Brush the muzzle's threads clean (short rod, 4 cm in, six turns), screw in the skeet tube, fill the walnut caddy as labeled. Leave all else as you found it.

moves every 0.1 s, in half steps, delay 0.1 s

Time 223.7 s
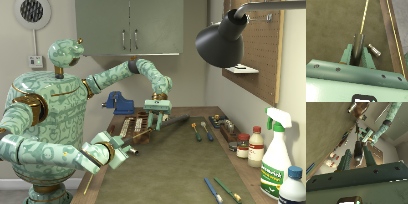C511 R471590516533511594422448534035e382579482 L492599582479578441405500533028e472539679

R498496501462486399500
R497498502462486399500
R498498501461486397500e498502501
R498498501462488399500
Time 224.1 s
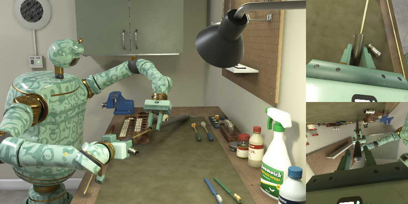C511 R471590517532512594410536526035e382581482 L492600582479578441405500533028e472539679

R497496500470490420500
R496500501486494461500
hold
R498498501
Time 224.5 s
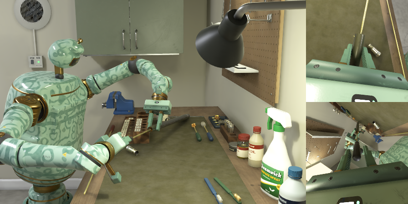C511 R471590517532511594429569516035e382581483 L492599582479578441405500533028e472539679

R498496501500500500466
hold
hold
hold
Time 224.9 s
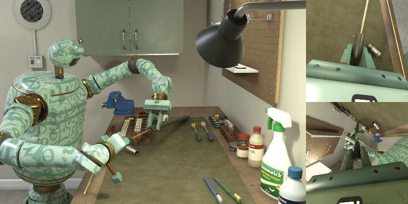C511 R471590517532511594429569516020e382581483 L492599582479578441405500533028e472539679

R498498501509504523500
R498498501525508564500
R498498501535512594500
R498498501539514603500
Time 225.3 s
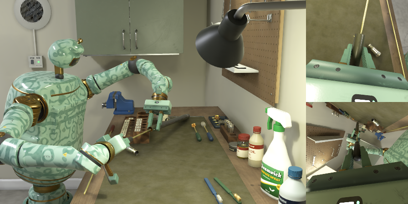C511 R471590517532511594412541525020e382581482 L492599582479578441405500533028e472539679

R498498501539514603500e499488498
R498498501539514603500
R497498500539516603500
R499498498539516603500
